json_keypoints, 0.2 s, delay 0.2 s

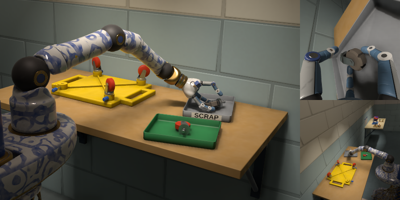R 717 -398 39, 32 -81 -50, -17 47 -87, 65, tips 0 -41 147, 34 20 147, -36 20 146. Base. Camera -862 -819 595, 86 39 -33, 42 -91 3
{"arm": {"points": [679.5, -301.1, 98.6, 724.7, -417.9, 75.5, 710.0, -378.0, 1.7], "thumb": [0.0, -41.1, 147.0], "index": [34.4, 19.8, 147.1], "middle": [-35.6, 20.3, 146.0]}, "base": [0.0, 0.0, 0.000]}

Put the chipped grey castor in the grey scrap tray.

{"arm": {"points": [669.8, -278.0, 139.7, 714.8, -396.1, 118.3, 699.9, -353.3, 40.4], "thumb": [0.0, -43.1, 146.0], "index": [37.6, 21.0, 146.0], "middle": [-37.8, 22.0, 147.0]}, "base": [0.0, 0.2, 0.000]}
